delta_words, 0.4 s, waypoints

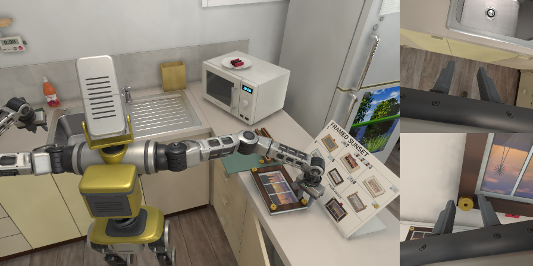R 451 958 762, 0 100 0, -56 0 83, 40. L -744 722 991, -14 87 47, 96 0 28, 40. Base. Camera 1007, -1 60 80, 100 1 0

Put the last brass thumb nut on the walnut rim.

R right 0 tipaway 0 close 12 L right 0 B500500500
